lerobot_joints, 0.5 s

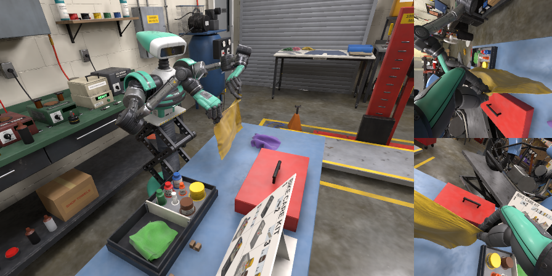R joints 75 51 -34 97 60 -91 34, 591 -272 283, 6 14 -99, 100 -5 6, 0, tips 16 43 125, 24 51 126, 6 46 123, -10 43 56, -22 42 51. L joints 111 19 -78 69 114 -70 -76, 584 -53 318, 51 -16 -85, 44 90 9, 0, tips 15 -44 125, 25 -50 125, 7 -51 127, -10 -43 56, -22 -41 51. Torso joints 227. Base. Camera 1037 -955 663, -51 70 -49, 82 56 -5
{"right_j1.pos": 75.5, "right_j2.pos": 50.6, "right_j3.pos": -34.2, "right_j4.pos": 97.4, "right_j5.pos": 59.7, "right_j6.pos": -90.8, "right_j7.pos": 34.4, "right_grip.pos": 0, "right_thumb_x.pos": 16.0, "right_thumb_y.pos": 43.2, "right_thumb_z.pos": 124.7, "right_index_x.pos": 24.4, "right_index_y.pos": 50.5, "right_index_z.pos": 125.8, "right_middle_x.pos": 5.8, "right_middle_y.pos": 45.6, "right_middle_z.pos": 123.3, "right_ring_x.pos": -9.9, "right_ring_y.pos": 42.7, "right_ring_z.pos": 55.8, "right_little_x.pos": -21.9, "right_little_y.pos": 41.8, "right_little_z.pos": 50.9, "left_j1.pos": 110.8, "left_j2.pos": 19.4, "left_j3.pos": -77.9, "left_j4.pos": 69.3, "left_j5.pos": 114.2, "left_j6.pos": -70.1, "left_j7.pos": -76.2, "left_grip.pos": 0, "left_thumb_x.pos": 14.6, "left_thumb_y.pos": -44.4, "left_thumb_z.pos": 124.5, "left_index_x.pos": 25.3, "left_index_y.pos": -50.3, "left_index_z.pos": 125.3, "left_middle_x.pos": 6.6, "left_middle_y.pos": -50.7, "left_middle_z.pos": 127.2, "left_ring_x.pos": -9.9, "left_ring_y.pos": -43.3, "left_ring_z.pos": 55.7, "left_little_x.pos": -21.6, "left_little_y.pos": -41.3, "left_little_z.pos": 51.1, "t1.pos": 226.6, "forward.pos": 0.0, "left.pos": 0.0, "turn_left.pos": 0.0}

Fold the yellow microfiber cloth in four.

{"right_j1.pos": 81.7, "right_j2.pos": 47.8, "right_j3.pos": -37.0, "right_j4.pos": 96.6, "right_j5.pos": 54.3, "right_j6.pos": -96.2, "right_j7.pos": 36.2, "right_grip.pos": 0, "right_thumb_x.pos": 18.7, "right_thumb_y.pos": 72.0, "right_thumb_z.pos": 110.7, "right_index_x.pos": 19.5, "right_index_y.pos": 35.0, "right_index_z.pos": 119.0, "right_middle_x.pos": 5.1, "right_middle_y.pos": 36.0, "right_middle_z.pos": 117.0, "right_ring_x.pos": -10.4, "right_ring_y.pos": 42.2, "right_ring_z.pos": 55.7, "right_little_x.pos": -21.5, "right_little_y.pos": 41.9, "right_little_z.pos": 51.0, "left_j1.pos": 110.3, "left_j2.pos": 18.9, "left_j3.pos": -77.8, "left_j4.pos": 67.1, "left_j5.pos": 114.3, "left_j6.pos": -71.7, "left_j7.pos": -79.1, "left_grip.pos": 0, "left_thumb_x.pos": 18.8, "left_thumb_y.pos": -72.7, "left_thumb_z.pos": 110.8, "left_index_x.pos": 20.2, "left_index_y.pos": -37.7, "left_index_z.pos": 119.5, "left_middle_x.pos": 4.1, "left_middle_y.pos": -33.3, "left_middle_z.pos": 117.2, "left_ring_x.pos": -10.0, "left_ring_y.pos": -43.6, "left_ring_z.pos": 55.5, "left_little_x.pos": -20.9, "left_little_y.pos": -41.0, "left_little_z.pos": 51.2, "t1.pos": 226.6, "forward.pos": 0.0, "left.pos": 0.0, "turn_left.pos": 0.0}
